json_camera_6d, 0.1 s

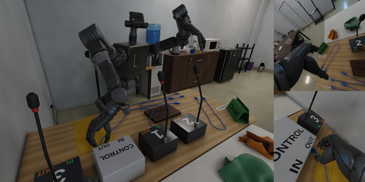R -157 224 594, -1 95 32, -86 15 -49, 31, tips 14 24 125, 21 70 125, 4 69 125, -13 69 122, -28 71 109. L 335 -264 835, 0 91 41, -81 -23 53, 96, tips 15 12 123, 21 -106 124, 4 -106 125, -13 -107 122, -28 -104 102. Base. Camera 1269, 0 -91 -40
{"right": {"position": [-0.157, 0.224, 0.594], "rotation": [0.507, 0.279, -0.815, -0.862, 0.149, -0.485], "gripper": 0.031, "thumb": [0.014, 0.024, 0.125], "index": [0.021, 0.070, 0.125], "middle": [0.004, 0.069, 0.125], "ring": [-0.013, 0.069, 0.122], "little": [-0.028, 0.071, 0.109]}, "left": {"position": [0.335, -0.264, 0.835], "rotation": [-0.582, 0.331, -0.743, -0.814, -0.234, 0.532], "gripper": 0.096, "thumb": [0.015, 0.012, 0.123], "index": [0.021, -0.106, 0.124], "middle": [0.004, -0.106, 0.125], "ring": [-0.013, -0.107, 0.122], "little": [-0.028, -0.104, 0.102]}, "base": [0.000, 0.000, 0.000]}

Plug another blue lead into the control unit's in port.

{"right": {"position": [-0.171, 0.180, 0.603], "rotation": [0.507, 0.280, -0.815, -0.862, 0.148, -0.486], "gripper": 0.030, "thumb": [0.014, 0.024, 0.125], "index": [0.021, 0.069, 0.126], "middle": [0.004, 0.069, 0.125], "ring": [-0.013, 0.070, 0.122], "little": [-0.028, 0.071, 0.109]}, "left": {"position": [0.335, -0.264, 0.835], "rotation": [-0.582, 0.331, -0.743, -0.813, -0.233, 0.533], "gripper": 0.096, "thumb": [0.015, 0.012, 0.123], "index": [0.021, -0.106, 0.124], "middle": [0.004, -0.106, 0.125], "ring": [-0.013, -0.107, 0.122], "little": [-0.028, -0.104, 0.102]}, "base": [0.000, 0.000, 0.000]}
